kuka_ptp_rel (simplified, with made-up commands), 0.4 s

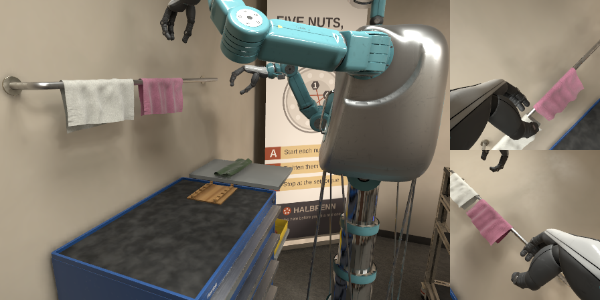R joints 33 12 -25 128 9 -75 19, 509 -78 1390, 61 22 -76, 71 27 65, 36, tips 15 21 124, 21 73 125, 4 72 125. L joints 95 42 -47 90 59 -98 32, 545 276 1554, 20 0 -98, -98 2 -20, 36, tips 15 -21 124, 21 -72 125, 4 -72 125. Torso joints 585. Base. Camera -19 1056 1439, 45 -86 -24, -89 -46 -1

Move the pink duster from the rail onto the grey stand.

R: PTP_REL {A1 17.62, A2 -3.19, A3 -15.87, A4 -12.29, A5 -8.79, A6 -4.48, A7 17.40}
R: GRIP(36.2)
L: PTP_REL {A1 0.58, A2 -4.51, A3 -2.30, A4 -11.08, A5 -1.82, A6 3.78, A7 -5.22}
